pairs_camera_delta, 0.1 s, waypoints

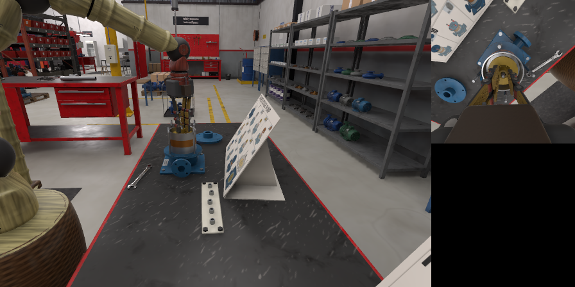R -130 -64 920, 0 93 36, -71 25 -66, 20. Camera 435, 1 -93 -36

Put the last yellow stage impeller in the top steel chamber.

position x=+1 y=+5 z=+1 rotation rx=+0.0 ry=+0.0 rz=-0.1 grip=-4
